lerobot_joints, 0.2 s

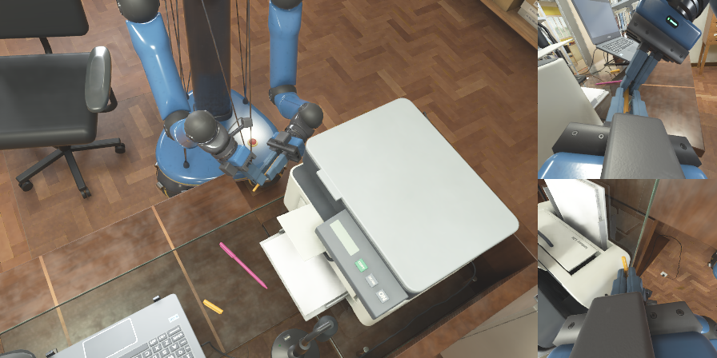R joints -13 39 108 33 -110 81, 603 27 91, 35 60 -72, -59 -46 -66, 6. L joints -1 10 123 53 -64 -59, 585 54 84, 68 -73 -9, -70 -60 -39, 16. Torso joints 382. Camera 1143 -147 1077, -47 17 -87, 23 97 7
{"right_j1.pos": -12.9, "right_j2.pos": 39.1, "right_j3.pos": 108.1, "right_j4.pos": 33.0, "right_j5.pos": -110.5, "right_j6.pos": 81.4, "right_grip.pos": 7, "left_j1.pos": -0.7, "left_j2.pos": 10.4, "left_j3.pos": 123.4, "left_j4.pos": 53.1, "left_j5.pos": -64.5, "left_j6.pos": -58.5, "left_grip.pos": 17, "t1.pos": 382.3}

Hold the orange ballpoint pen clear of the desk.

{"right_j1.pos": -12.9, "right_j2.pos": 39.1, "right_j3.pos": 108.1, "right_j4.pos": 33.0, "right_j5.pos": -110.5, "right_j6.pos": 81.4, "right_grip.pos": 0, "left_j1.pos": -0.7, "left_j2.pos": 10.4, "left_j3.pos": 123.3, "left_j4.pos": 53.1, "left_j5.pos": -64.5, "left_j6.pos": -58.5, "left_grip.pos": 0, "t1.pos": 382.3}
